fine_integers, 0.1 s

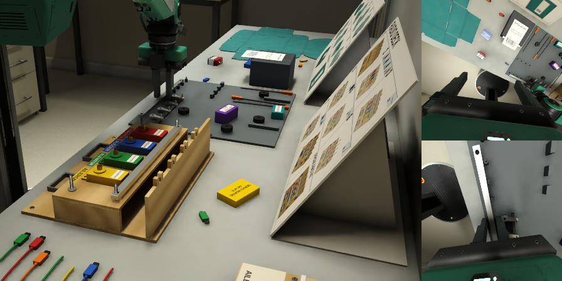R 421 -165 19, 0 0 -100, 96 -29 0, 21. L 562 111 319, 0 0 -100, 0 -100 0, 110. Base. Camera 526 -1298 431, 2 90 -43, 100 0 3
42110,-16500,1937,25198,18744,24,2096,56232,11128,31882,-31406,-8,31,11000,0,0,0

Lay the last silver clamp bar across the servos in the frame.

42149,-16440,1959,25198,18741,26,0,56233,11141,31883,-31408,-9,29,11000,-2,-1,-2
